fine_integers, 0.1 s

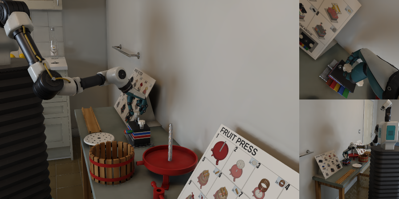R 441 -460 137, 0 0 -100, 94 -35 0, 26, tips 15 25 124, 24 66 125, 6 67 125, -10 43 56, -22 42 51. Base. Camera -539 -1436 596, 71 65 -27, 68 -74 1
44126,-46004,13744,25745,17964,36,2615,1522,2527,12393,2389,6602,12547,605,6682,12517,-1004,4329,5573,-2195,4214,5073,0,0,0

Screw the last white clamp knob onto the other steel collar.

44762,-45067,13531,25676,18081,48,1163,1628,4162,11924,2278,5850,12317,641,5825,12222,-1015,4354,5549,-2158,4218,5086,16,-10,3
